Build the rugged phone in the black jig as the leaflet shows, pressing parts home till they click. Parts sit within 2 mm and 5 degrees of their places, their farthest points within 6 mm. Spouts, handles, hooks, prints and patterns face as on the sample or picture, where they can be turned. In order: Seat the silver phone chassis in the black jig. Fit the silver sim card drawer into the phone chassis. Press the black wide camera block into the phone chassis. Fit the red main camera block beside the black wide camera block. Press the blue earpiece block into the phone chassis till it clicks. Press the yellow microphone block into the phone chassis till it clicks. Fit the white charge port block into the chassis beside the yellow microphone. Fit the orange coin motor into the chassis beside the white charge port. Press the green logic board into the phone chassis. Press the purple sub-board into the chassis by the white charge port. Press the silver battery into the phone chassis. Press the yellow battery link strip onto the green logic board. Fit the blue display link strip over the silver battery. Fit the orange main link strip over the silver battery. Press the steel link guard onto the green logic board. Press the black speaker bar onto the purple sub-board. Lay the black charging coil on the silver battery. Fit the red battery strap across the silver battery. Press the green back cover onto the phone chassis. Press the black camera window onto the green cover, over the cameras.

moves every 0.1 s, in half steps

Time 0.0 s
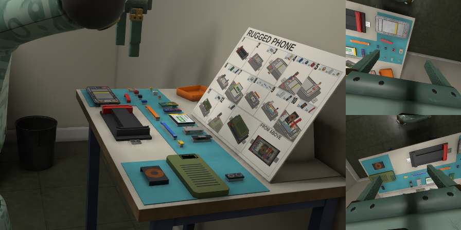C519 R478545474499600499466501594110e472513406 L459545582500600500466500594110e403504625

R498498499 L498498499
B502495500
B506483500
L502500496 B510471500
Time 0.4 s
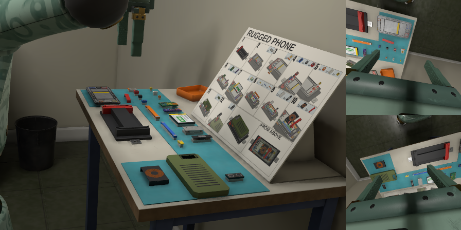C519 R480544471500600499466501594110e474512404 L462545579500600500466500594110e405504623

R505504493 B512467500
B510473500
B505486500
hold
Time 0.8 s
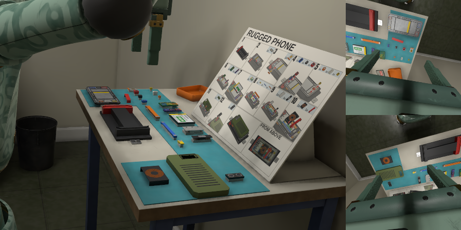C519 R488545462499600499466500594110e481513395 L469545570499600500466500594110e413504614

hold
hold
hold
hold
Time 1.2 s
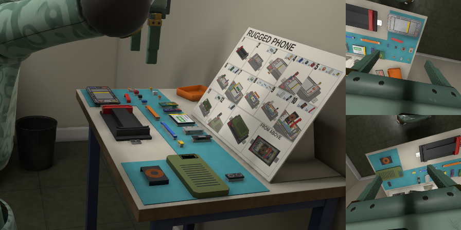C519 R487545463499600499467500594110e481513395 L468545571500600500466500594110e412504614

hold
R510500493500518500500 L491506496500518500482
R523506484500536500500 L484520491500536500500
R542522470500552500500 L479544488500550500500
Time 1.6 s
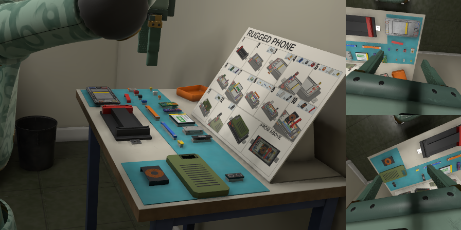C519 R491546460499600499484501599110e480513394 L466548569500600500483500599092e412506615

R558538462500562500500 L475564487500560500500
R564550458500566500500 L476576485500566500500
R562558458501566498500 L478580486500566500500
R560564459501566498500 L479582488500566500500
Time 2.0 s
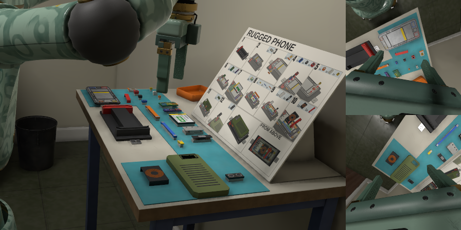C519 R504557452499600500533500595110e478521388 L461565566500600500532500595092e413519619

R559566460499566497500 L479582488500564500500
R561564461499566497500 L481584489500564500500e503578508
R562562459501566498500 L481584489500566500500e500580504
R562556458501566498500 L481582489500566500500e497576503
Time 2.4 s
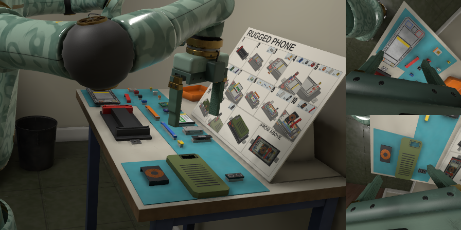C519 R518571443499600500574500567110e477529385 L457584564500600500573500568092e414536621

R562544458499564497500 L483574490500564500500e494570499
R549526469498554499500 L485556494500554500500
R530510481501544498500 L491534496500542500500
R513502490501524498500 L495514498500524500500
